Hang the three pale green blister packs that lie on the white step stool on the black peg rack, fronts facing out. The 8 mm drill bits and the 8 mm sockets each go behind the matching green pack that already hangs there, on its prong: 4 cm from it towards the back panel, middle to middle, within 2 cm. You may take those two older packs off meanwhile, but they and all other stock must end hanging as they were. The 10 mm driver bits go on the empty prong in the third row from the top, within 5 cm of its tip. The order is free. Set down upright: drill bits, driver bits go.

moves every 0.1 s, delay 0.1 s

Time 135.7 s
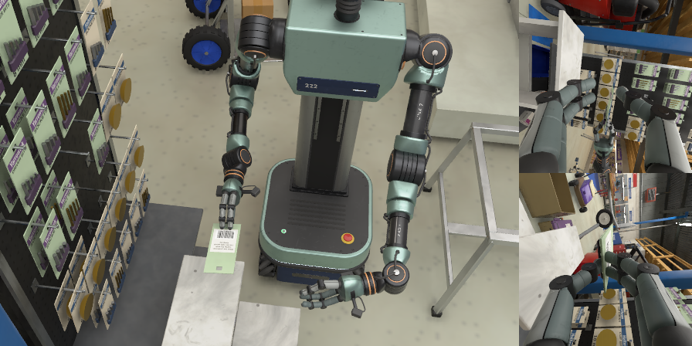C549 R489839493494508401489401493000t500491646i512506646m488506645e499819629 L539842442402514485487401492028t500523645i512479647m488478646e611809525

R529476462500490498500
R529475462500489498500
R529474463500490498500
R527475467501491498500
R523478474501492499500
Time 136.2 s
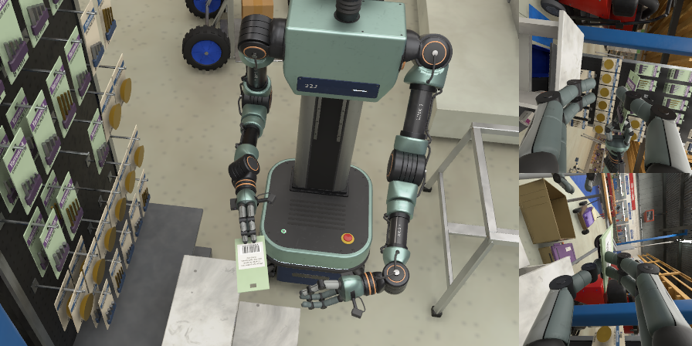C549 R504828475510508401487401491000t500491646i512506646m488506645e507826614 L539842442402514485487401492028t500523645i512479646m488478646e611809525

R517483482501494500500
R509491492t500523486i500485493m500488495
hold
hold
hold
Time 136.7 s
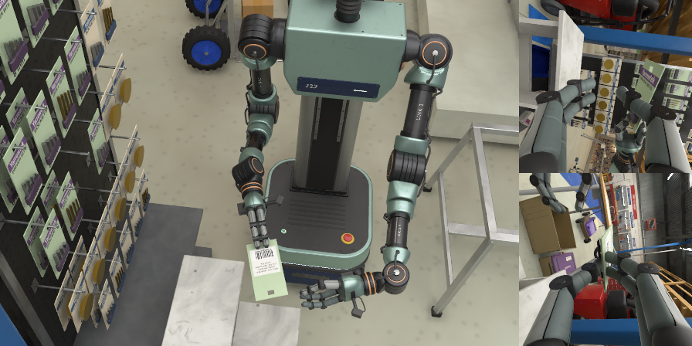C549 R510822469516510402488401488000t500491646i512506646m488506646e512828604 L539842442402514485487401492028t500523645i512479647m488478646e611809525

R500499500
L500497501
L497487500498500500500
L494475500497500499500
L491465500496500499500
